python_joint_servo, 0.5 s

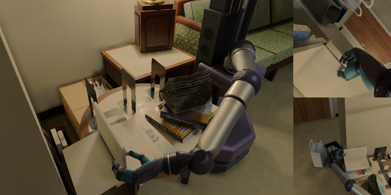R joints 53 85 -42 28 -45 51 -3, 216 -770 165, -94 -35 1, 33 -89 -31, 30, tips 14 24 124, 21 70 125, 4 70 125, -13 70 122, -28 72 109. Torso joints 331. Camera 590 -943 725, -65 46 -61, 56 83 2
arm.servo_j([0.928, 1.485, -0.735, 0.481, -0.788, 0.889, -0.057])
arm.gripper.move(0.030)
arm.move_thumb(0.014, 0.024, 0.124)
arm.move_index(0.021, 0.070, 0.125)
arm.move_middle(0.004, 0.070, 0.125)
arm.move_ring(-0.013, 0.070, 0.122)
arm.move_little(-0.028, 0.072, 0.109)
torso.move(0.331)

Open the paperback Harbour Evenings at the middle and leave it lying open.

arm.servo_j([1.021, 1.474, -0.609, 0.424, -0.748, 0.744, -0.434])
arm.gripper.move(0.031)
arm.move_thumb(0.015, 0.024, 0.124)
arm.move_ring(-0.013, 0.071, 0.122)
arm.move_little(-0.027, 0.072, 0.109)
